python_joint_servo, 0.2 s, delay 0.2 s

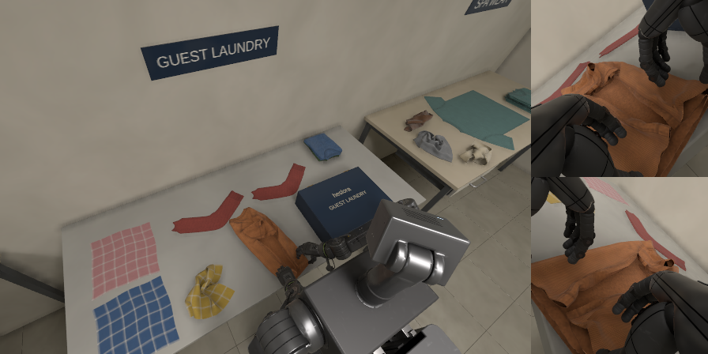R joints 43 57 -103 131 -6 -45 76, 297 -94 46, -2 16 -99, 82 57 8, 39, tips 13 14 104, 18 65 105, 3 65 105, -10 65 102, -23 67 91. L joints -11 27 -62 129 -31 -73 65, 263 14 47, 8 -15 -99, -99 9 -9, 38, tips 13 -14 105, 17 -65 106, 3 -65 106, -10 -65 102, -23 -67 92. Torso joints 810. Base. Camera 49 302 1116, 54 -34 -77, -48 -88 5
right.servo_j([0.745, 1.002, -1.796, 2.280, -0.106, -0.786, 1.322])
right.gripper.move(0.039)
right.move_thumb(0.013, 0.014, 0.104)
right.move_index(0.018, 0.065, 0.105)
right.move_middle(0.003, 0.065, 0.105)
right.move_ring(-0.010, 0.065, 0.102)
right.move_little(-0.023, 0.067, 0.091)
left.servo_j([-0.184, 0.467, -1.079, 2.249, -0.540, -1.278, 1.133])
left.gripper.move(0.038)
left.move_thumb(0.013, -0.014, 0.105)
left.move_index(0.017, -0.065, 0.106)
left.move_middle(0.003, -0.065, 0.106)
left.move_ring(-0.010, -0.065, 0.102)
left.move_little(-0.023, -0.067, 0.092)
torso.move(0.810)
base.move(0.000, 0.000, 0.000)

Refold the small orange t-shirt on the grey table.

right.servo_j([0.746, 1.004, -1.796, 2.280, -0.105, -0.784, 1.321])
right.move_little(-0.023, 0.066, 0.091)
left.servo_j([-0.385, 0.340, -0.877, 2.253, -0.560, -1.158, 0.914])
left.move_ring(-0.010, -0.065, 0.103)
left.move_little(-0.023, -0.066, 0.092)
